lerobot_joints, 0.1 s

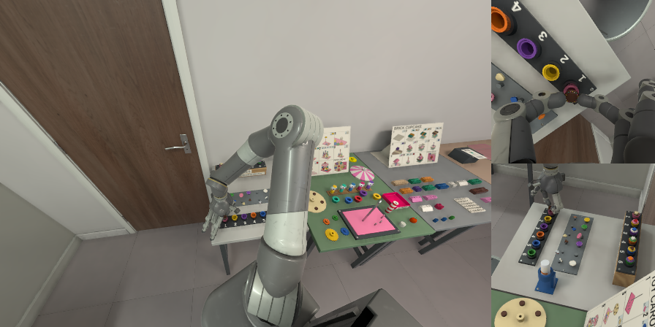R joints 52 38 52 129 -65 43 -82, 463 -45 47, 0 0 -100, -35 94 0, 18, tips 0 -24 158, 30 116 164, 0 18 160, -30 113 166. Torso joints 748. Camera 11 111 826, 64 -41 -66, -54 -84 0
{"j1.pos": 52.0, "j2.pos": 38.2, "j3.pos": 51.6, "j4.pos": 129.5, "j5.pos": -64.5, "j6.pos": 43.0, "j7.pos": -82.1, "grip.pos": 12, "thumb_x.pos": 0.0, "thumb_y.pos": -24.1, "thumb_z.pos": 158.0, "index_x.pos": 30.3, "index_y.pos": 115.8, "index_z.pos": 164.5, "middle_x.pos": 0.0, "middle_y.pos": 17.5, "middle_z.pos": 159.7, "ring_x.pos": -30.3, "ring_y.pos": 113.3, "ring_z.pos": 166.4, "t1.pos": 748.1}

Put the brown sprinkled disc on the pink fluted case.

{"j1.pos": 50.7, "j2.pos": 38.5, "j3.pos": 50.5, "j4.pos": 129.2, "j5.pos": -65.0, "j6.pos": 43.0, "j7.pos": -80.5, "grip.pos": 10, "thumb_x.pos": 0.0, "thumb_y.pos": -22.4, "thumb_z.pos": 157.4, "index_x.pos": 30.3, "index_y.pos": 115.9, "index_z.pos": 163.8, "middle_x.pos": 0.0, "middle_y.pos": 15.6, "middle_z.pos": 158.8, "ring_x.pos": -30.3, "ring_y.pos": 119.1, "ring_z.pos": 161.1, "t1.pos": 748.0}
